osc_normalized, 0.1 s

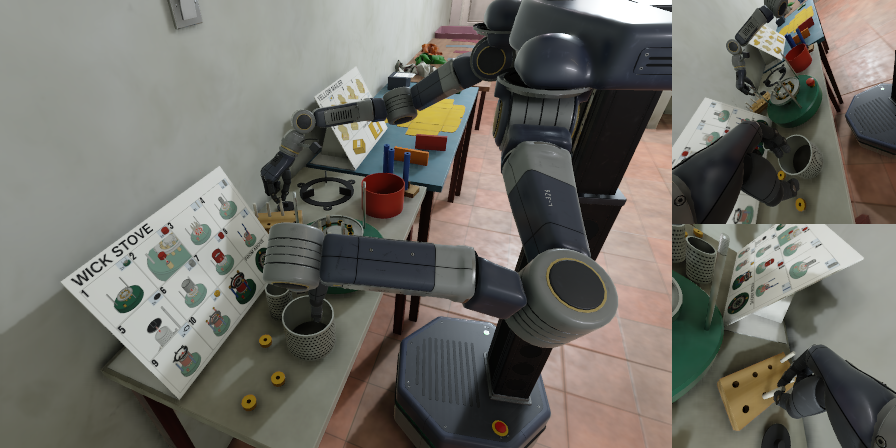R 643 -77 95, 0 0 -100, 66 75 0, 0, tips 15 38 124, 16 57 126, 7 44 70, -10 40 62, -21 39 56. L 405 400 203, 0 0 -100, -25 97 0, 39, tips 15 -20 124, 23 -73 126, 6 -74 126, -10 -40 65, -21 -39 60. Base. Camera 265 828 700, 18 -78 -59, -98 -20 -4

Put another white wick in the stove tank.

[0.000, 0.004, 0.116, 0.000, 0.000, 0.000, 1.00, 0.000, 0.000, 0.000, 0.001, -0.009, -0.008, 0.000, 0.000, -0.010, 0.000, 0.000, 0.000, 0.000, 0.000, 0.000, 0.000, 0.000, 0.000, 0.000, 0.000, 0.000, 0.19, 0.000, 0.000, 0.000, 0.000, 0.000, 0.000, 0.000, 0.000, 0.000, 0.000, 0.000, 0.000, 0.000, 0.000, 0.000, 0.000, 0.000, 0.000]
